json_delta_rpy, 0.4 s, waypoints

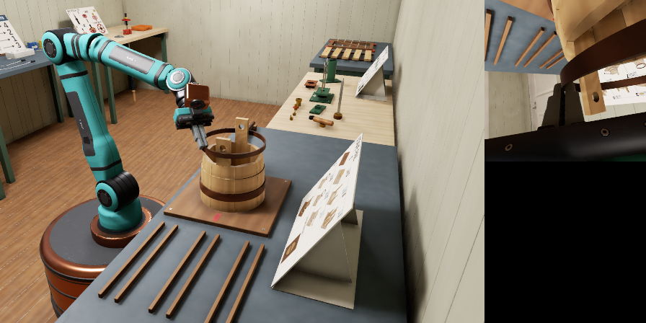R 562 -145 1014, 62 -52 -59, 62 78 -4, 3. Base. Camera 1103 -1052 1489, -37 81 -45, 91 42 2

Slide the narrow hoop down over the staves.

{"arm": {"position": {"x": -1.1, "y": 0.2, "z": -32.6}, "grip": 0.17}, "base": {"forward": 0.0, "left": -0.1, "turn_left": 0.0}}
